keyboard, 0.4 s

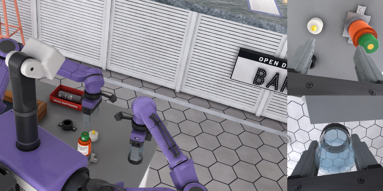R 95 915 937, 0 100 0, 21 0 98, 56. L -99 970 1162, 0 100 -1, -33 -1 -94, 70. Base. Camera 1955, 8 57 82, 99 -13 0

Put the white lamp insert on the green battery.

R> x10 L> d7 f63 w34
